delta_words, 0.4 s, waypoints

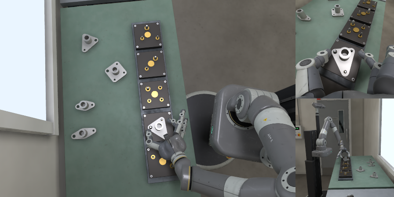R 60 1002 79, -35 63 69, 89 -2 46, 82, tips 0 -53 175, 30 122 160, 0 52 178, -30 121 160. Camera 1095, 1 98 21, 100 -1 0

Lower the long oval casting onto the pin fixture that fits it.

R left 34 up 33 near 2 ccw 4 open 1t500500500i500502498m500501500r500504497
